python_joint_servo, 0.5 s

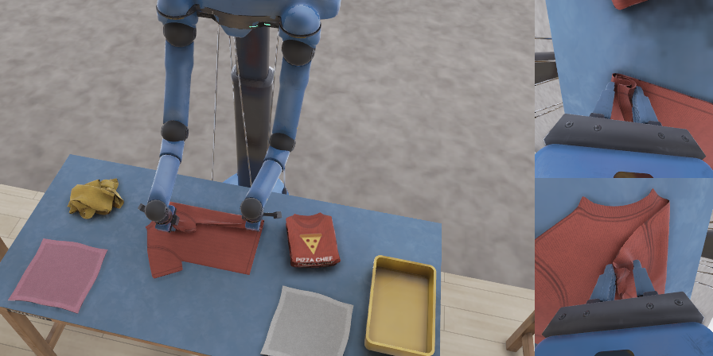R joints -6 32 51 3 -107 -84, 519 -161 32, -41 0 -91, -91 0 41, 33. L joints -8 15 78 3 -114 -81, 440 155 29, -37 0 -93, 93 1 -37, 34. Torso joints 717. Base. Camera 1566 435 1691, -63 -14 -77, -23 97 1
right.servo_j([-0.102, 0.554, 0.893, 0.044, -1.865, -1.467])
right.gripper.move(0.033)
left.servo_j([-0.134, 0.256, 1.357, 0.057, -1.990, -1.411])
left.gripper.move(0.034)
torso.move(0.717)
base.move(0.000, 0.000, 0.000)

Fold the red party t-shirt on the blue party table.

right.servo_j([-0.102, 0.583, 0.880, 0.031, -1.779, -1.470])
left.servo_j([-0.128, 0.309, 1.303, 0.046, -1.930, -1.430])
